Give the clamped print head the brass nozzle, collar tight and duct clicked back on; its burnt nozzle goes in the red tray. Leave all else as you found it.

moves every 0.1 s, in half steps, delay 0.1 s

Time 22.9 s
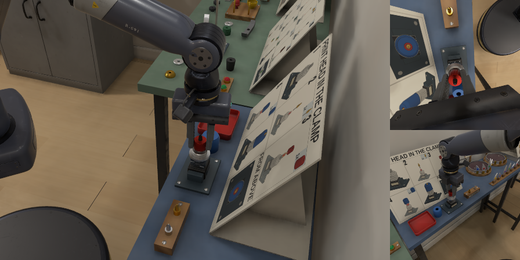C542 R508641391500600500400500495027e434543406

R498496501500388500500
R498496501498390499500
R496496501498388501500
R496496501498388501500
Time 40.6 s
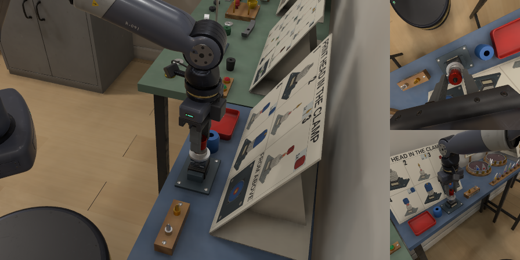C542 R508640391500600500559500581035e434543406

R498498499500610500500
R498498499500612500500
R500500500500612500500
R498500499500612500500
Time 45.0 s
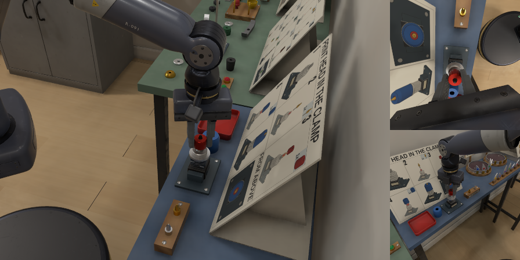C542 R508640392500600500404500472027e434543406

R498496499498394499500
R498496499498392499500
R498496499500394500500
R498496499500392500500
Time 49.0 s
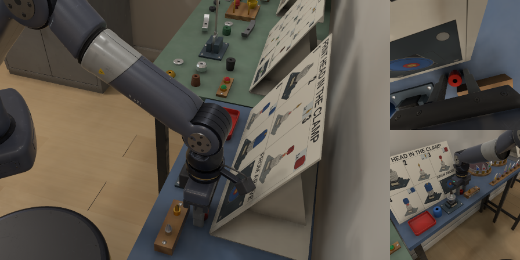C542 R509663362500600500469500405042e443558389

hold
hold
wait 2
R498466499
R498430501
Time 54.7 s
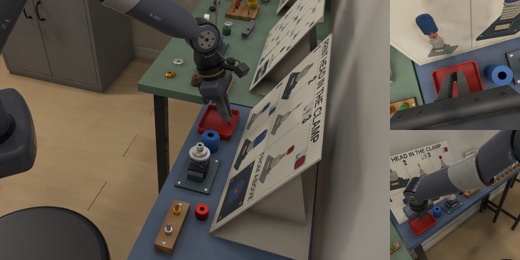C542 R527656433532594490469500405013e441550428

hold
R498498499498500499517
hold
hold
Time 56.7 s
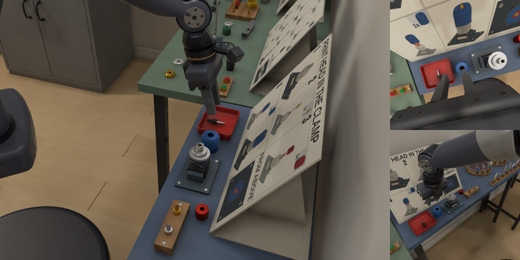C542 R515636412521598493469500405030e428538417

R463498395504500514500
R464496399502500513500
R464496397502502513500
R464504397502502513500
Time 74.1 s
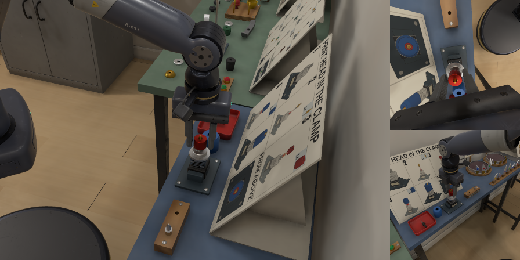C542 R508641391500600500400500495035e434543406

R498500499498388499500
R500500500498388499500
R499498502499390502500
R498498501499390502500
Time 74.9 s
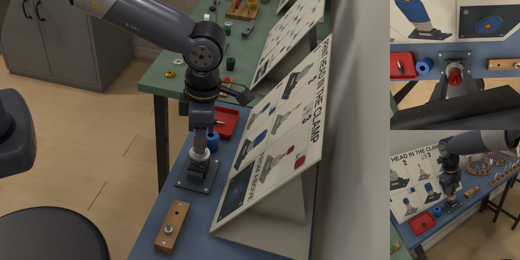C542 R508641391500600500516500401035e434543406

R498500499498390499500
R499498502500388500500
R500498500500388500500
R498498499500388500500
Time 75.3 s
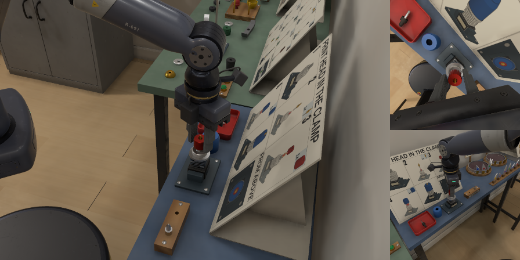C542 R508641392500600500584500445035e434543406

R498498499498388499500
R498498499498388499500
R498500499499390502500
R498500499499390502500
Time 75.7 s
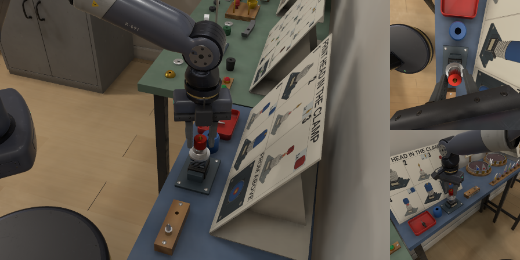C542 R508641391500600500597500526035e434543406

R498498499500388500500
R498498501500388500500
R498498501500414500500
R500498500500458500500
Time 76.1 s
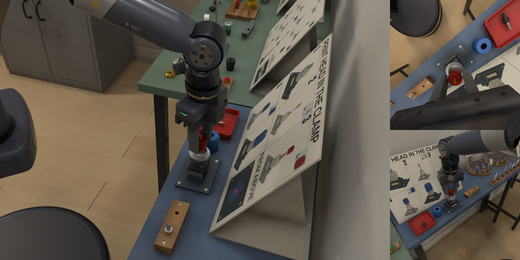C542 R508641392499600500548500588035e434543406

R500498500
R498500499
R498500499501500498465
hold
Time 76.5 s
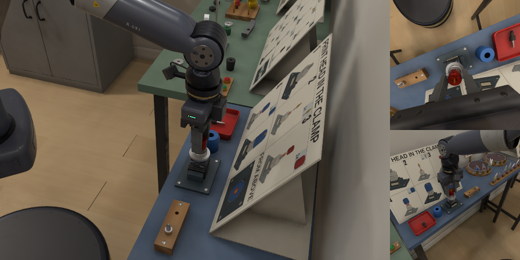C542 R508641392500600500538500592035e434543406

R498498499500500500500
hold
R498498501500526500500
R498498499500570500500
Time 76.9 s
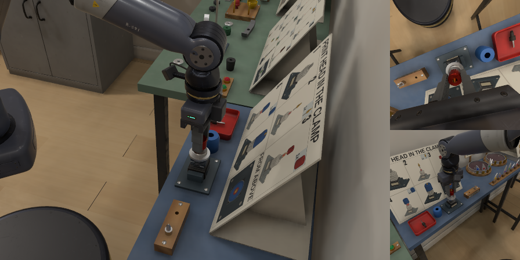C542 R508641391500600500540500591027e434543406

R498498501500600500500
R498498501500610500500
R498498501500610500500
R498498501500612500500
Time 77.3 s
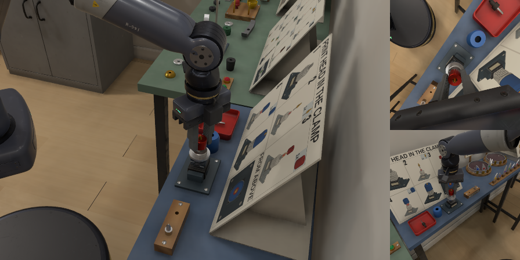C542 R508641391500600500591500541027e434543406

R498498501501612498500
R499498502501612498500
R499498502501612498500
R500498500501610498500
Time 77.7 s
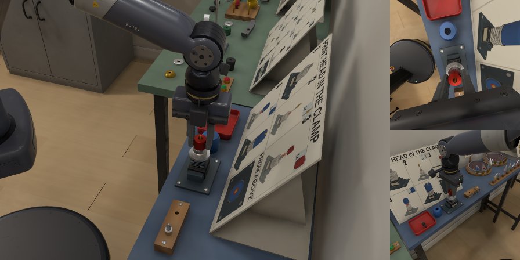C542 R508641391500600500592500460027e434543406

R500498500501612498500
R500498500501610498500
R500498500501610498500
R500498500501612498500
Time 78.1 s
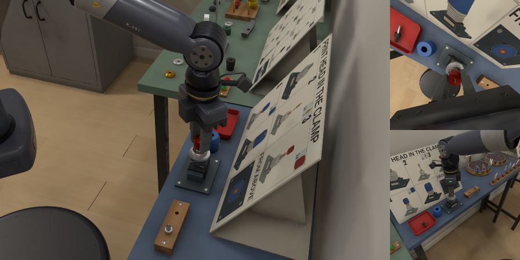C542 R508641391499600500532500405027e434543406

R500498500501612498500
R500498500501610498500
R500498500501612498500
R500498500499612498500
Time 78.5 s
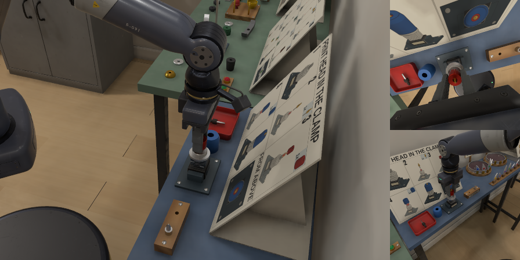C542 R508641392499600500451500413027e434543406

R500498500499612498500
R500498500501612498500
R500498500501612498500
R500498500501612498500
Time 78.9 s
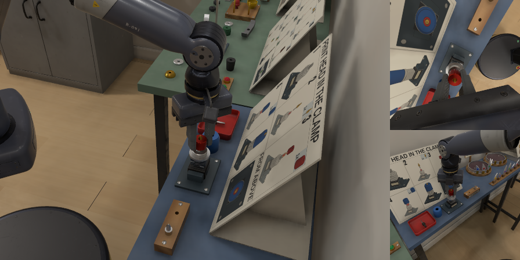C542 R508641392500600500402499478027e434543406

R500498500501612498500
R498498499501612498500
R498498499501610498500
R498498499501612498500
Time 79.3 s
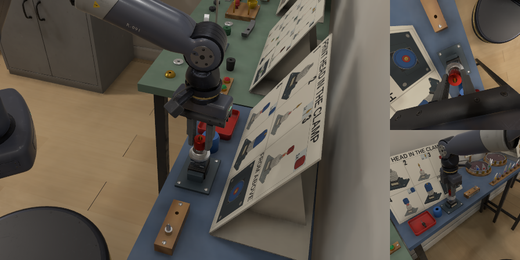C542 R508641392499600500419500558027e434543406

R498498499501612498500
R498498499501612498500
R498498499500586500500
R498498499500540500500
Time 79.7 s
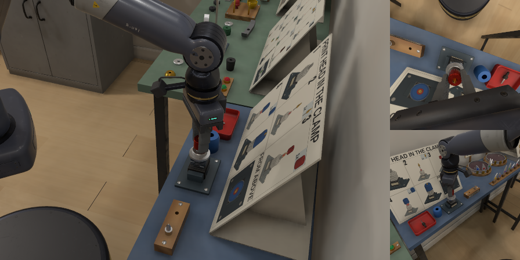C542 R508641392500600500487500599027e434543406

hold
R498498499500502500500
hold
hold
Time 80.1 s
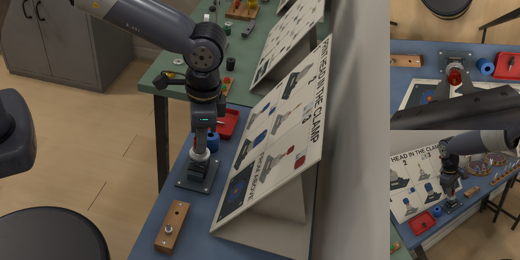C542 R508641392500600500497500600027e434543406

R498498499500500500510
R498498499500500500508
hold
hold
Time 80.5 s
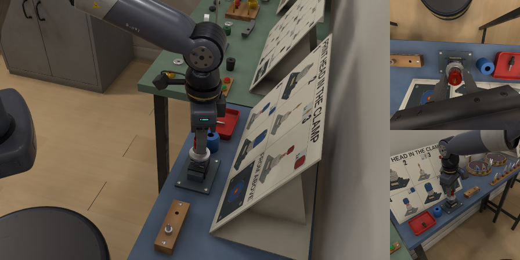C542 R508641391500600500497500600035e434543406

R498498501498474499500
R498498501498430499500
R498500499500400500500
R500500500500390500500
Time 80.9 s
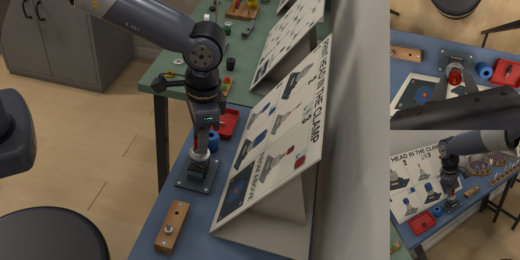C542 R508641392500600499464500593035e434543406

R500498500500388500500
R498498499500390500500
R498498499500390500500
R498500499500388500500
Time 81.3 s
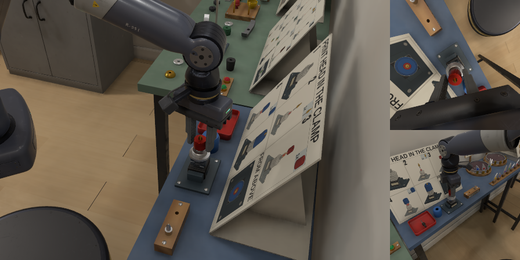C542 R508641391500600500407500536035e434543406

R498498499500388500500
R498498499498388501500
R498498501498390499500
R498500501500390500500
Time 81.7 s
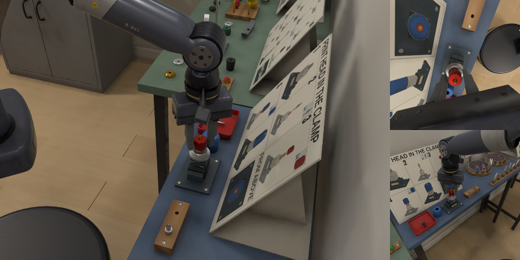C542 R508641391500600499411500455035e434543406

R498500499500388500500
R500498500499390502500
R500498500499388502500
R498500499500388500500
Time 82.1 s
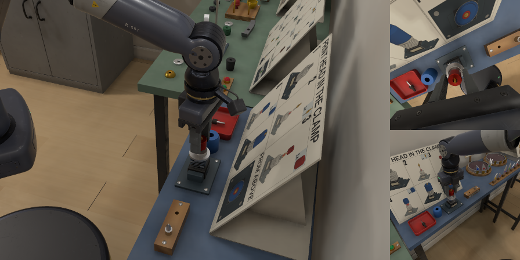C542 R508641392500600500474500403035e434543406

R498500499500388500500
R498498499498388499500
R498498499498390499500
R498498501500390500500
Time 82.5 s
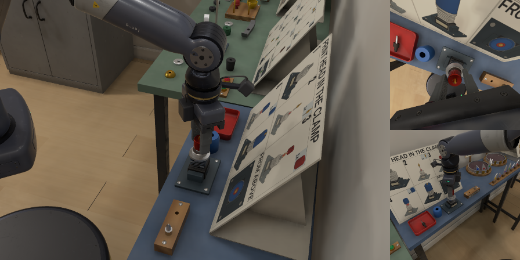C542 R508641391500600500554500416035e434543406

R498498501500388500500
R498498499500390500500
R500500500500390500500
R500500500498388499500
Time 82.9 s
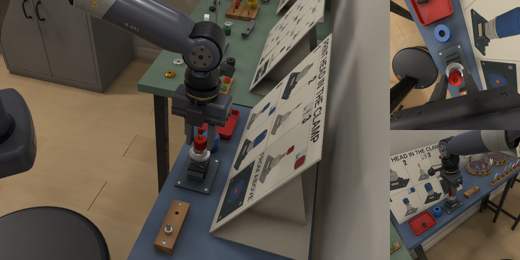C542 R508641392500600500599500484035e434543406

R498498499498390499500
R498498499500388500500
R498498499499388502500
R498500499498386499500
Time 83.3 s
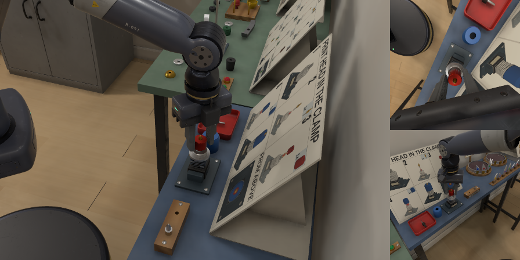C542 R508641391500600500578500563035e434543406

R498500501500414500500
R498498499500458500500
hold
hold
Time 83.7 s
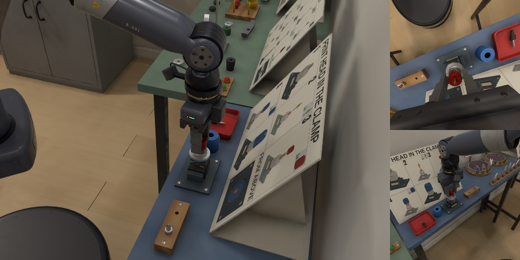C542 R508641391500600500538500593035e434543406

R498500501500500500465
hold
R500498500
hold
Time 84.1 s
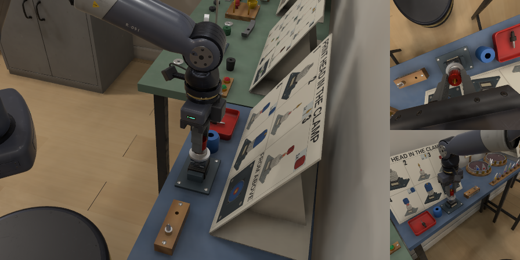C542 R508641392500600500538500593027e434543406

R500498500500526500500
R500498500500570500500
R500498500501602498500
R500498500501612498500
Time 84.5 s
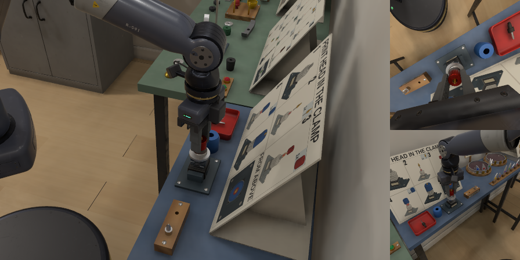C542 R508641392500600500567500575027e434543406

R500498500500612500500
R500498500501612498500
R500498500501610498500
R500498500501612498500
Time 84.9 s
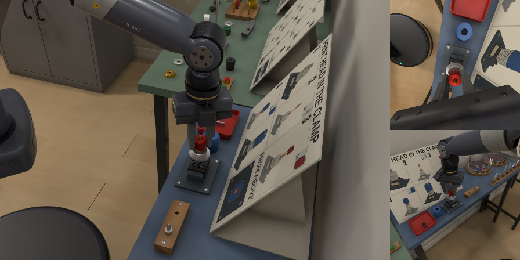C542 R508641392499600500600501501027e434543406

R498498499501612498500
R498498499501612498500
R498498499501612498500
R498498499501612498500
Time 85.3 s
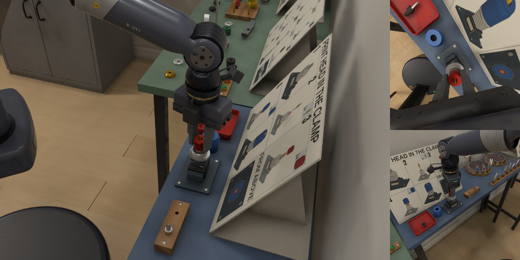C542 R508641392499600500567500426027e434543406

R498498499501612498500
R498498499501612498500
R498498499501612498500
R498498499499610498500
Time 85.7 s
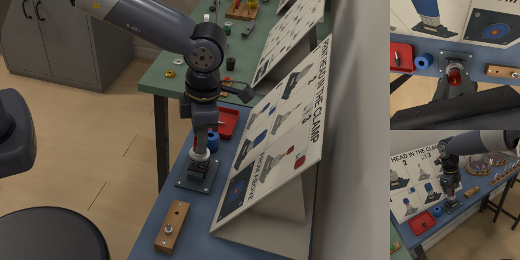C542 R508641392499600500490500401027e434543406

R498498499499610498500
R498498499501610498500
R498498499500612500500
R498498499500612500500
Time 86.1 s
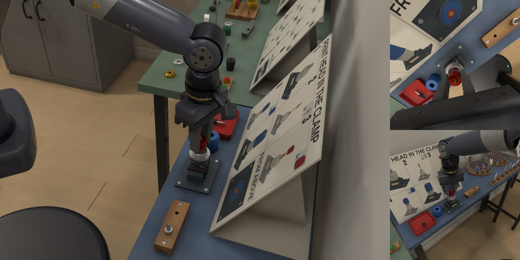C542 R508641391500600500419500441027e434543406

R500498500501612498500
R500498500501614498500
R500498500501612498500
R500498500501612498500
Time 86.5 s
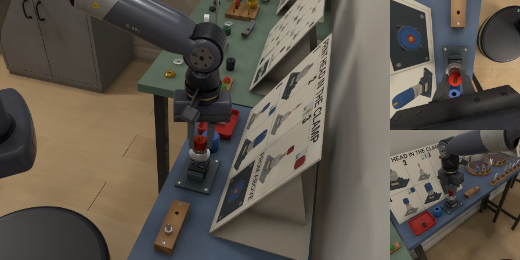C542 R508641391500600500402500520027e434543406

R500498500501612498500
R500498500501610498500
R500498500501610498500
R500498500501610498500
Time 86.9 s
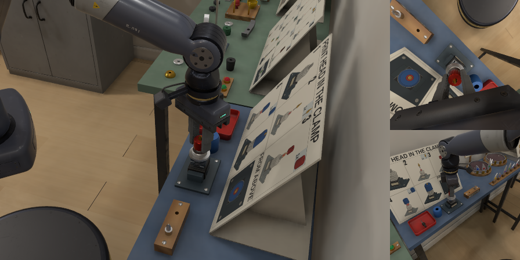C542 R508641391500600500450500586027e434543406

R500498500501586498500
R500498500498544499500
hold
hold
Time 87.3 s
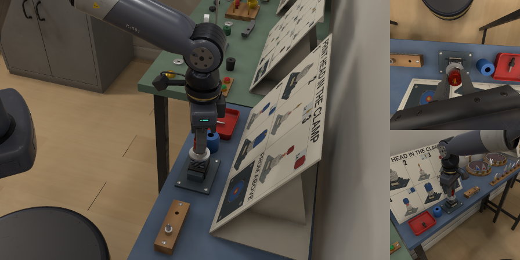C542 R508642392499600500497500600027e434543406

R500498500501500498510
R500498500501500498509
hold
hold
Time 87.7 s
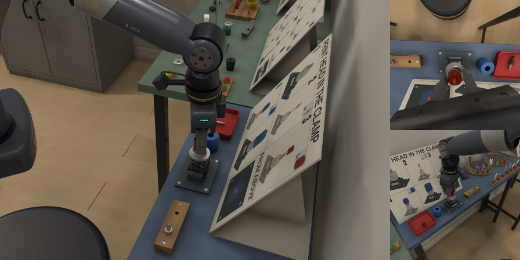C542 R508641392500600500498500600036e434543406

R498500499498490499500
R498500499498452499500
R498498501499412502500
R498498501499394502500
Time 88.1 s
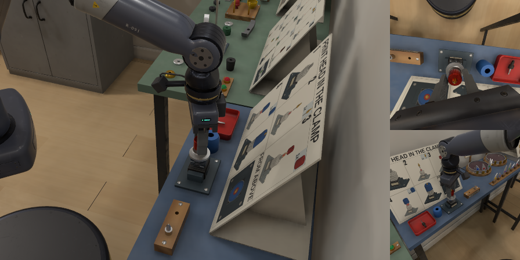C542 R508642391500600500473500596036e434543406

R498500499500390500500
R498498499500388500500
R498498499500390500500
R498498499500388500500
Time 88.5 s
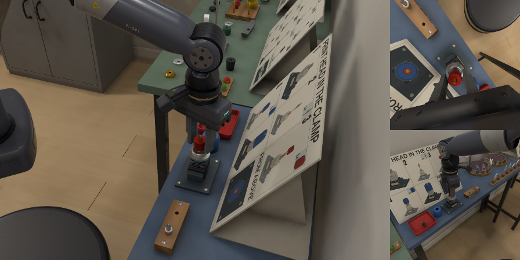C542 R508641392500600500411500545036e434543406

R498500499500390500500
R498498499500390500500
R498498499500390500500
R500498500500390500500
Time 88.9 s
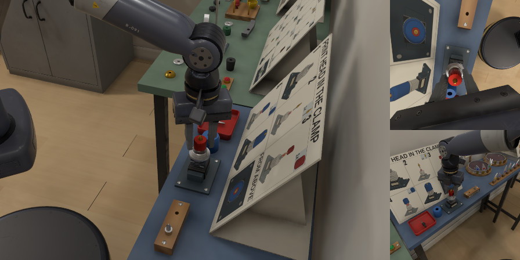C542 R508641391500600500407500464036e434543406

R500500500498388499500
R498500501498388499500
R498498501499388502500
R498498499499388502500
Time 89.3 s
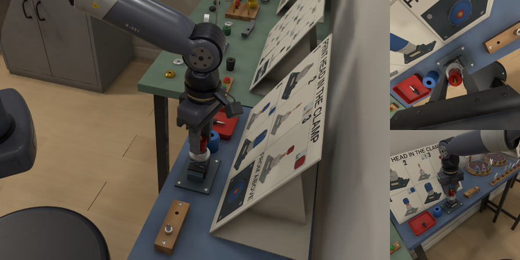C542 R508641392500600500464500407036e434543406

R498500499500388500500
R498498499500390500500
R498498499500388500500
R498500499498388499500
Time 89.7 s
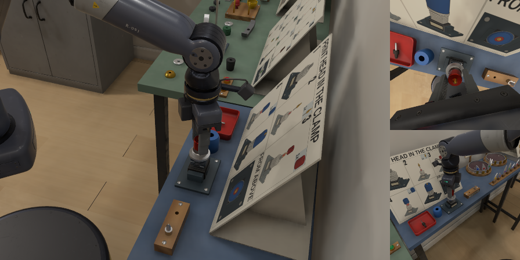C542 R508641391500600500545500411036e434543406

R498500499498388499500
R499498502500388500500
R500498500500390500500
R498498499500390500500
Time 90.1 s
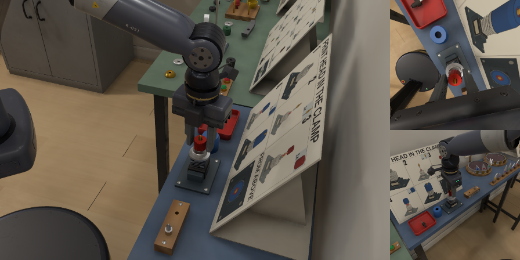C542 R508641392500600500597500474036e434543406

R498498499498388499500
R498498499498388499500
R498500499500388500500
R498500499500390500500
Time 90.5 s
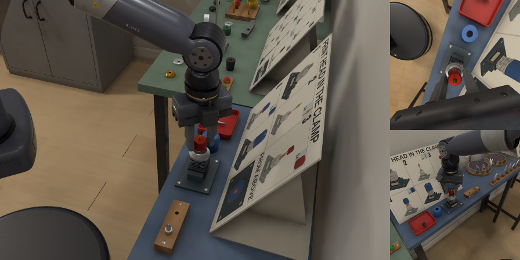C542 R508641391500600500584500554036e434543406

R498498499500396500500
R498498501500434500500
hold
hold
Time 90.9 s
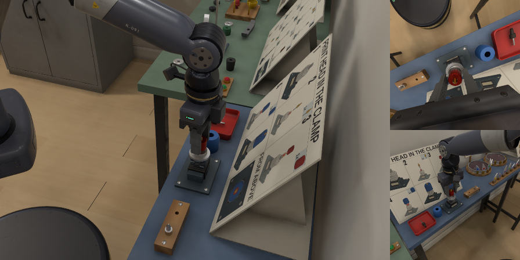C542 R508641392500600500538500592036e434543406

R500498500498500499465
hold
R498498499500500500500
hold
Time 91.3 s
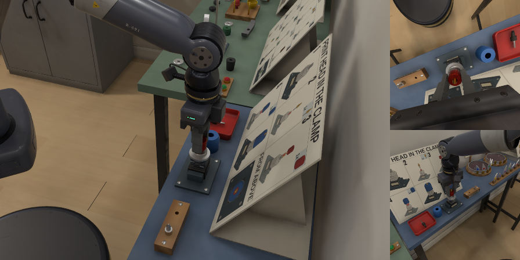C542 R508641391500600500538500592027e434543406

R498498499500508500500
R498498499500546500500
R498498499500588500500
R498498499500608500500
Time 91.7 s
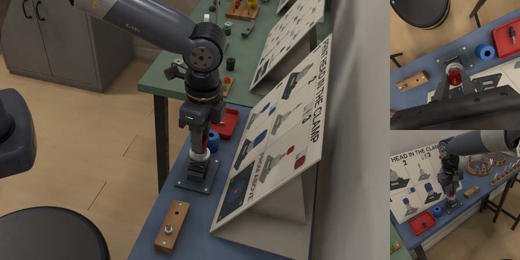C542 R508641391500600500558500581027e434543406

R500498500501612498500
R500498500501612498500
R500498500501610498500
R500498500501612498500
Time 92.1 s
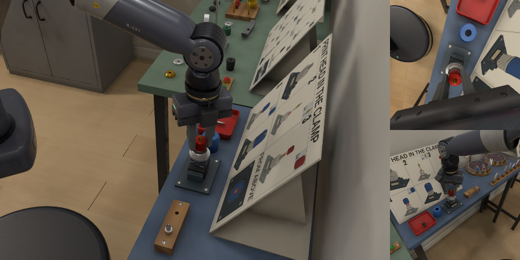C542 R508641391499600499599501511027e435543406

R500498500501612498500
R500498500501612498500
R500498500501612498500
R500498500501610498500
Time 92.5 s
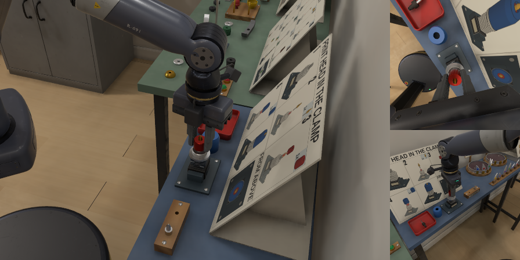C542 R508642391499600500574501433027e435543406

R500498500499610498500
R500498500499610498500
R500498500499614498500
R500498500499614498500
